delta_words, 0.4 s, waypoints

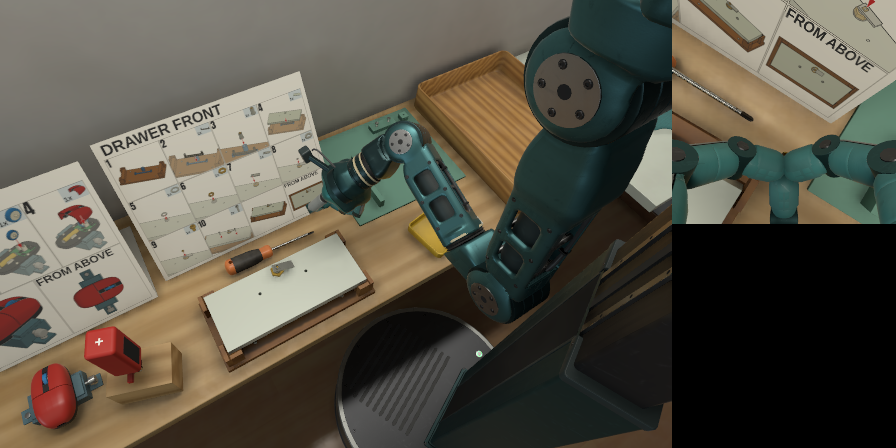R 4 727 505, -29 92 28, 82 8 56, 1, tips 0 -8 136, 7 4 136, -8 5 136. Base. Camera 831, 2 85 53, 100 -3 0

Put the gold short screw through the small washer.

R left 92 down 10 near 132 tipnear 11 ccw 18 tipright 17 close 1t500503497i495497497m508496493 B500500500
